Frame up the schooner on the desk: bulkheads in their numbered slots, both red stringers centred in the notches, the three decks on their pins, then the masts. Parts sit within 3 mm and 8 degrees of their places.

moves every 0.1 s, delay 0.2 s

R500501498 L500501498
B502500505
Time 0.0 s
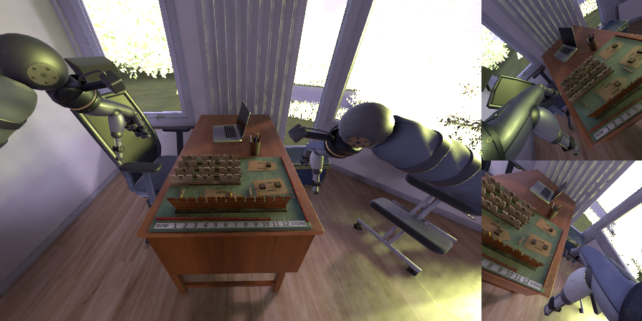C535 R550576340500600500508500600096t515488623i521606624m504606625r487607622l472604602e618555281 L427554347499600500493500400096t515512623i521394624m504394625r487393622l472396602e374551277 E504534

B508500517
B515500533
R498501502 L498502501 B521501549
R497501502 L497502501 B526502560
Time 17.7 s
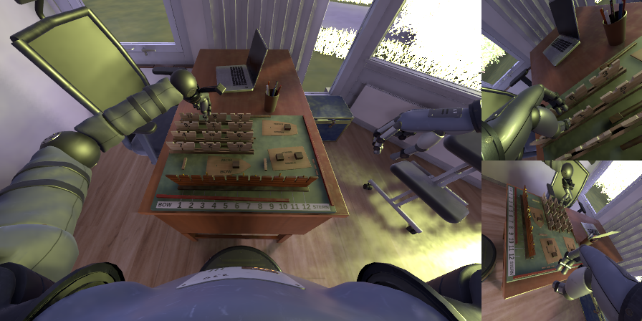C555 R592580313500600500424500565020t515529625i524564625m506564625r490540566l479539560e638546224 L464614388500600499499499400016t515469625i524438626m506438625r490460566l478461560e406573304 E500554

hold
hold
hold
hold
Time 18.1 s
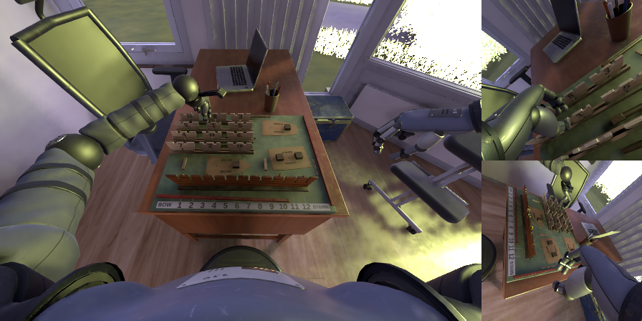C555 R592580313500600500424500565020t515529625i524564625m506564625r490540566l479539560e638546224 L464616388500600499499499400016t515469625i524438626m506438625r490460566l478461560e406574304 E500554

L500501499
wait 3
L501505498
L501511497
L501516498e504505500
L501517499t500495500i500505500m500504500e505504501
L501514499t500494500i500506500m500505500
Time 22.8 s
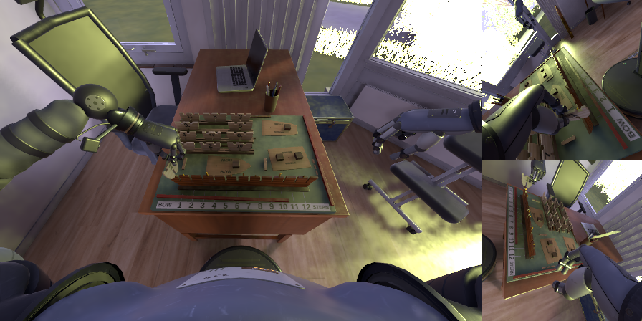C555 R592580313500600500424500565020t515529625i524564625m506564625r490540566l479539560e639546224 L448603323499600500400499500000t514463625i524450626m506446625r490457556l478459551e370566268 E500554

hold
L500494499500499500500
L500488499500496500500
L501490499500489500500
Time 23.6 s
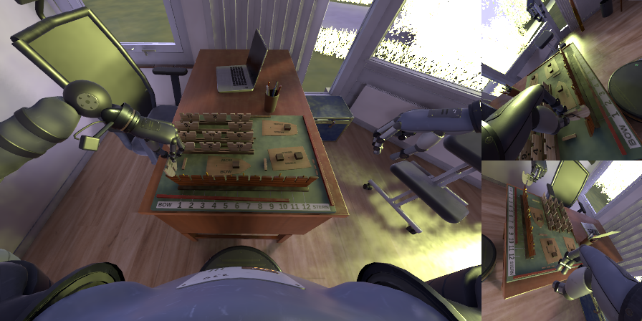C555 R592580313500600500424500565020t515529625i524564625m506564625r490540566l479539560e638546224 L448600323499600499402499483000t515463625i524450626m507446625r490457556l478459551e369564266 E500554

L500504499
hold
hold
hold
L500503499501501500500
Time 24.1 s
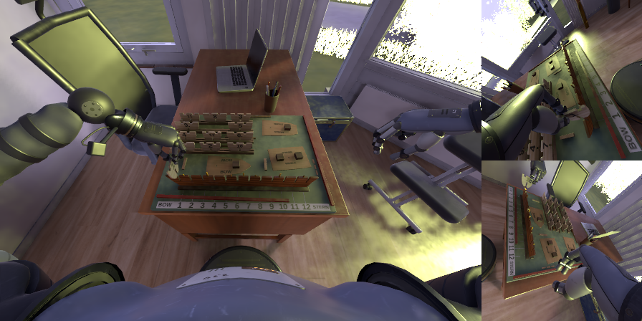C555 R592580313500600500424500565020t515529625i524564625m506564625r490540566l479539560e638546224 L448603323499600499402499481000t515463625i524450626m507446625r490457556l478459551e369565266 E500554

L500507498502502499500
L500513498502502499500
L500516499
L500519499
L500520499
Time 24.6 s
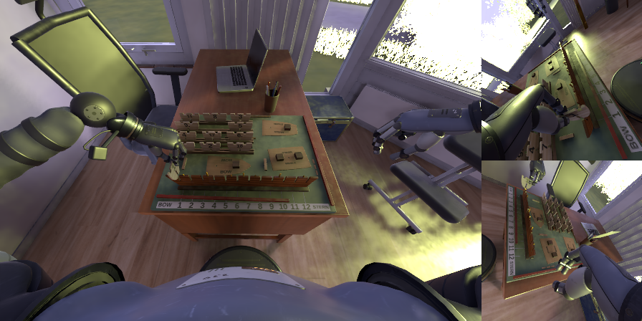C555 R592580313500600500424500565020t515529625i524564625m506564625r490540566l479539560e639546224 L448606323500600501401500483000t515463625i524450626m507446625r490457556l478459551e368566264 E500554

L500518499
L501516499
L500516498
L500516498
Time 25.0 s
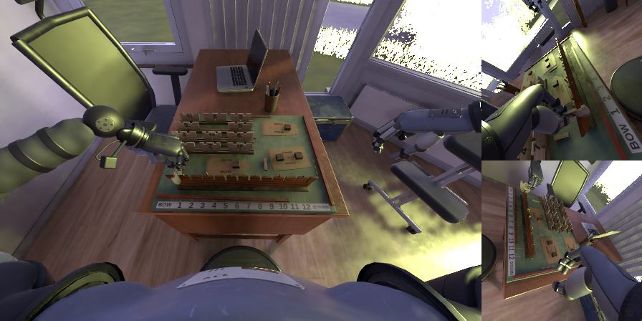C555 R592580313500600500424500565020t515529625i524564625m506564625r490540566l479539560e639546224 L448614323500600501401500483000t515463625i524450626m507446625r490457556l478459551e369568264 E500554

L500513499
L501510499
hold
hold
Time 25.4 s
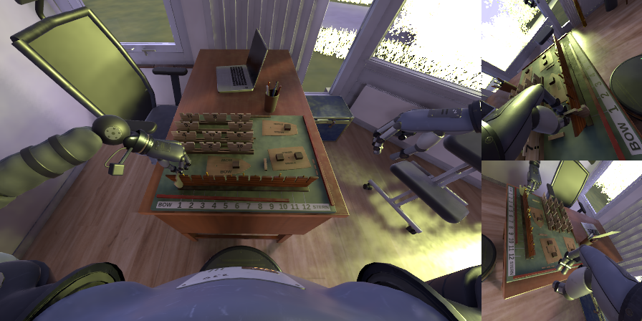C555 R592580313500600500424500565020t515529625i524564625m506564625r490540566l479539560e639546224 L448621323500600501401500483000t515463625i524450626m507446625r490457556l478459551e369570263 E500554

hold
hold
Lt506482494i499503499m499506497
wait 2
L500501499t503491497i499502499m500503498
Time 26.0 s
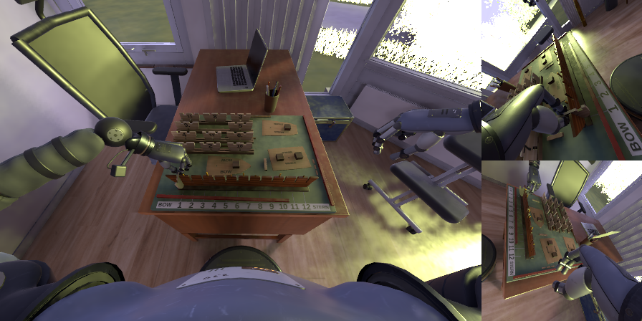C555 R592580313500600500424500565020t515529625i524564625m506564625r490540566l479539560e639546224 L448621323500600501401500483000t515463625i524449626m506446625r490457556l478459551e369570263 E500554

L500502499t500501500i500501500m501500500
Lt500502500i500499500m500499500
L501499499t500502500i500496501m500497500
L501491498t500503500i501492502m500496500
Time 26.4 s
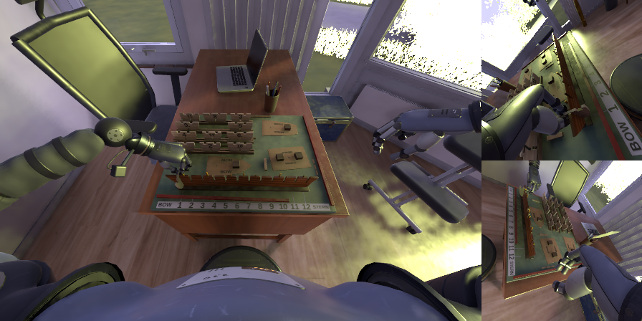C555 R592580313500600500424500565020t515529625i524564625m506564625r490540566l479539560e638546224 L448621323500600501401500483003t515465625i524449626m507445625r490457556l478459551e369570263 E500554

L501482500500499500500t501506499i500487500m500492500r500501502l500501501
L503478506500491500500t501504499m500495500r500500504l501503503
L506481513500483500500t500501499r500501504l501502505e503496510
L509489519500477500500t500499500i500498499r500503504e506498515
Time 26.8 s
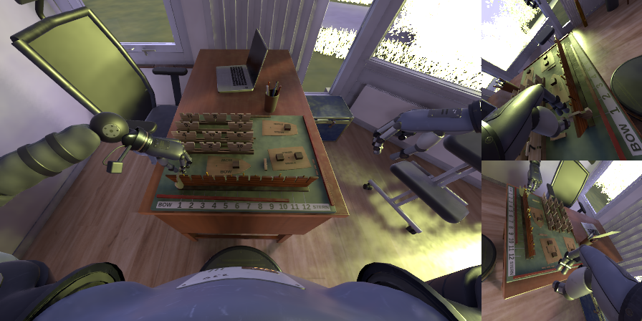C555 R592580313500600500424500565020t515529625i524564625m506564625r490540566l479539560e639546224 L449615324500600501402500478016t515470624i524439626m507438625r490458558l478460552e369568264 E500554

L511497523500473500500r500503504l500500502
L512501524500472500500r500501504l500500502
L511501523500472500500r500499503
L511500523500471500500r500500502l501500502
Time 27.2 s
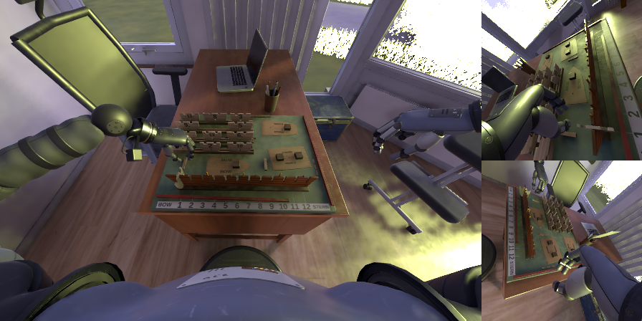C555 R592580313500600500424500565020t515529625i524564625m506564625r490540566l479539560e639546224 L453612334499600500417500444016t515469624i524437625m507438625r490460563l478461556e371568269 E500554

L511500523500471500500r500500502
L511501523500471500500l500500502
L511501523501472500500
L512501523501472500500
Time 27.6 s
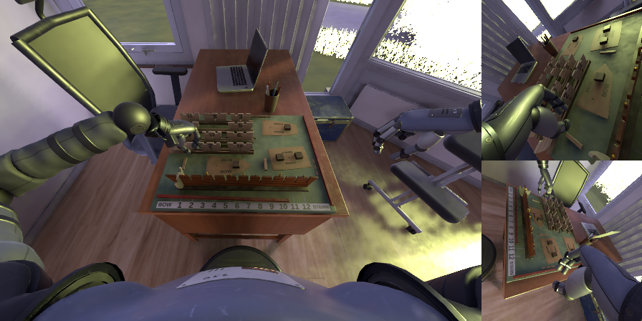C555 R592580313500600500424500565020t515529625i524564625m506564625r490540566l479539560e639546224 L458612346499600500453499412016t515469624i524437625m507438625r490460566l479461559e378572279 E500554

L511501523500472500500
L510502521500474500500
L508505517500478500500
L505510509501487500500
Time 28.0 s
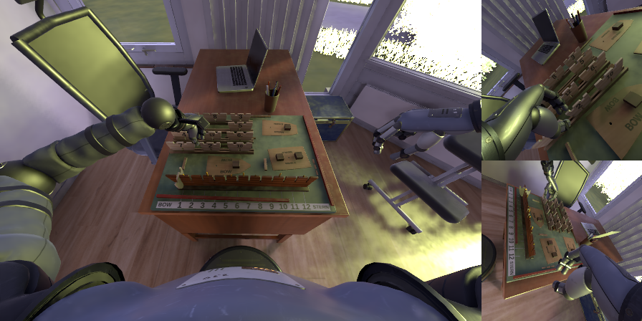C555 R592580313500600500424500565020t515529625i524564625m506564625r490540566l479539560e638546224 L462612355500600499486499401016t515469624i524437625m507438625r490460566l478461560e388577290 E500554

L502513503501495500500
L500509500
hold
L501501498500500500500
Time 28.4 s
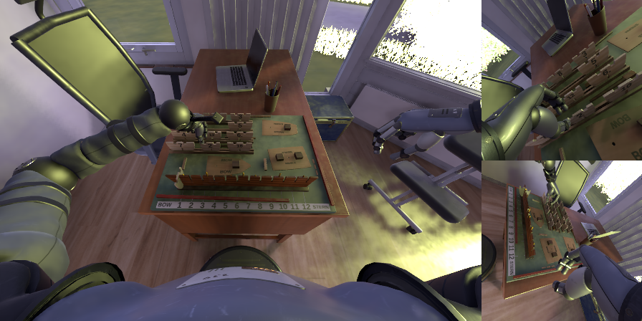C555 R592580313500600500424500565020t515529625i524564625m506564625r490540566l479539560e639546224 L463616358500600500499500400016t515469624i524437625m507438625r490460566l478461560e393580292 E500554

hold
hold
hold
L500506498
L501512498
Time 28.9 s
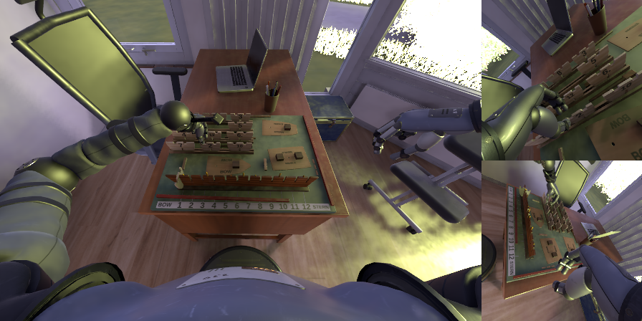C555 R592580313500600500424500565020t515529625i524564625m506564625r490540566l479539560e638546224 L463616358500600500499500400016t515469624i524437625m507438625r490460566l478461560e393580292 E500554

L501516498
L501516498t500496500i500504500m500504500e502504499
L500514498t500495500i500505500
L500509499t500495500i500505500m500505500
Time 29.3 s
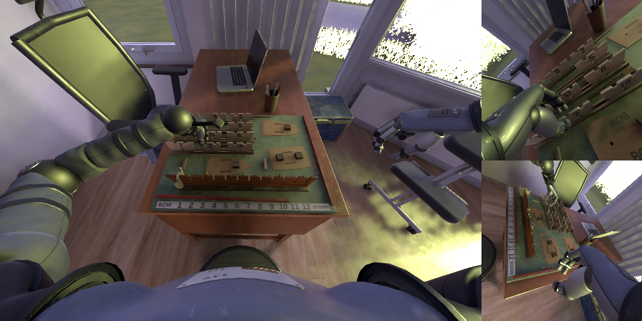C555 R592580313500600500424500565020t515529625i524564625m506564625r490540566l479539560e638546224 L464621357500600500499500400016t515469624i524437625m507438625r490460566l478461560e393582291 E500554

L500505499t500495500i500505500m500505500
Lt500495500i500505500m500505500
Lt500495500i500505500m500505500
Lt500498499i500502499m500501499
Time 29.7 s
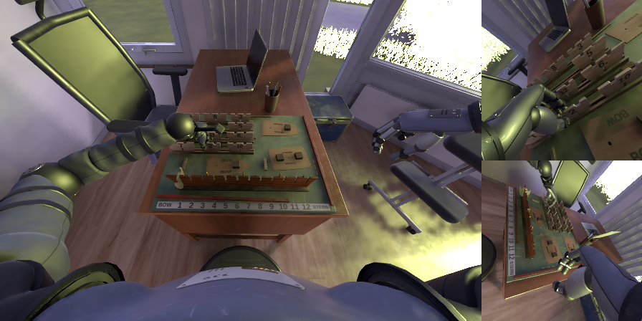C555 R592580313500600500424500565020t515529625i524564625m506564625r490540566l479539560e638546224 L464625357500600500499500400004t515463625i524444626m507444625r490460566l478461560e393583291 E500554

Lt500493497i499502498m499502498r500500499l501500499
L500499499t501488495i499504498m499504497r500500497l501500497
L500490499t501486495i499506498m499506497
L500477499t501488496r500500497l501500497
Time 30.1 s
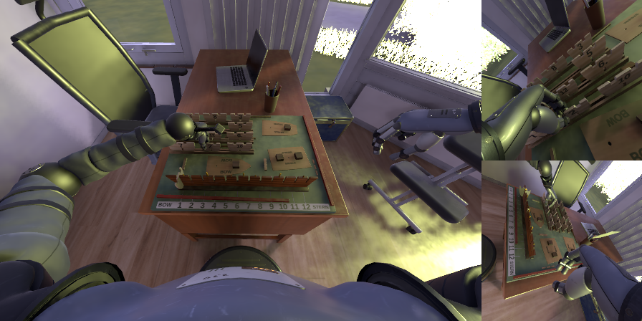C555 R592580313500600500424500565020t515529625i524564625m506564625r490540566l479539560e638546224 L464625357500600500499500400001t515461624i524445625m506445625r490460565l479461558e393583291 E500554

L500459498500501500500r500500497l501499497
L500448495500505500500i498506498r500500497
L499457488500514500500r500500497l500500498
L497475480500524500500r500500497l500500498
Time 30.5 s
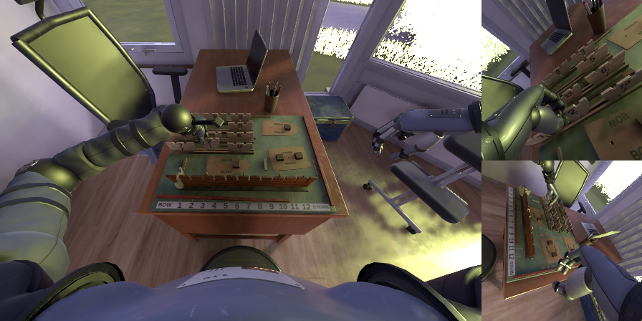C555 R592580313500600500424500565020t515529625i524564625m506564625r490540566l479539560e638546224 L463609357500600500496500400001t515461624i524446625m506445625r490460561l479460555e392577293 E500554

L495490477500529500500e478489482
L495498477499529500500
L496501477499529500500r500499498l500499499
L497501477500529499500
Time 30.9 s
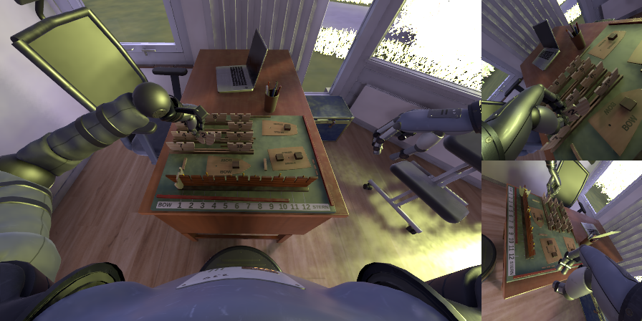C555 R592580313500600500424500565020t515529625i524564625m506564625r490540566l479539560e639546224 L462602349499600500463500407001t515461624i523445625m506445625r490460559l479460553e383572286 E500554

L497501477500529499500
L496501477500530500500r499499499l500499499
L496500477500530500500
L496501478499529500500
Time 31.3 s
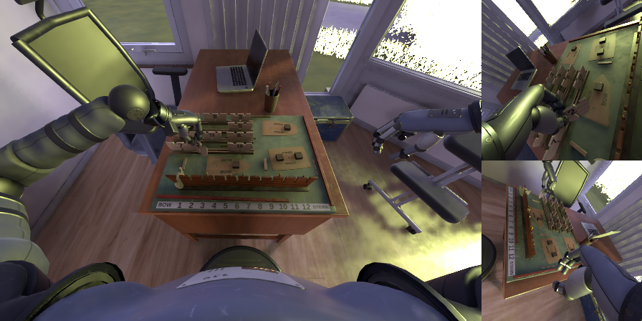C555 R592580313500600500424500565020t515529625i524564625m506564625r490540566l479539560e638546224 L461602340500600500427500432001t515461624i523445625m506445625r490459557l479459552e377570278 E500554

L496501478499529500500r500498499
L497501477500529500500
L497500479500527500500
L497500482500523500500
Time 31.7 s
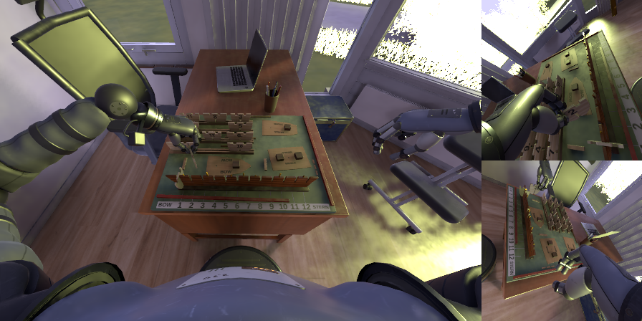C555 R592580313500600500424500565020t515529625i524564625m506564625r490540566l479539560e638546224 L459602329500600500403500474001t515461624i523445625m506445625r490457556l478459551e374570275 E500554

L498501487499517500500
L499502491499510500500
L500503495500505500500
L500504498
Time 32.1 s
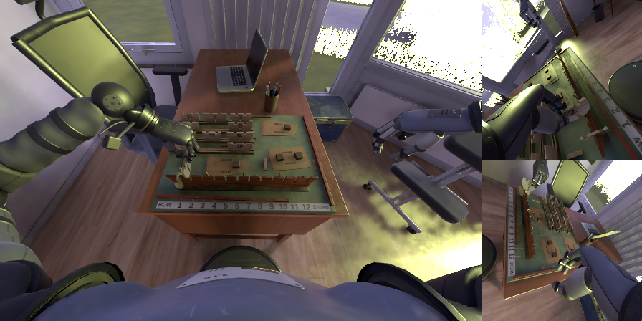C555 R592580313500600500424500565020t515529625i524564625m506564625r490540566l479539560e639546224 L458602324500600499400500499001t515461624i523446625m506445625r490457556l478459551e375570275 E500554

L500504499500500501500
hold
hold
hold
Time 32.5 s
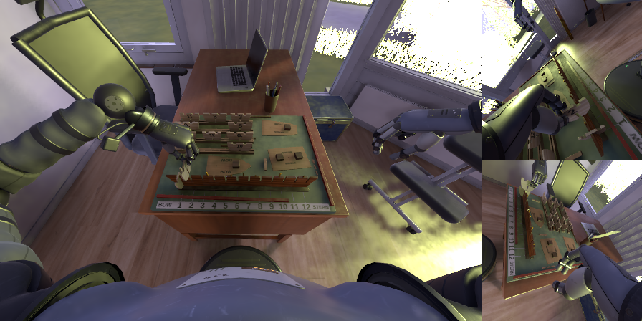C555 R592580313500600500424500565020t515529625i524564625m506564625r490540566l479539560e639546224 L458603323499600499400499501001t515461624i523446625m506445625r490457556l478459551e375571275 E500554

hold
L500503499499501497500
L499506499498501495500
L499511499
L500516499
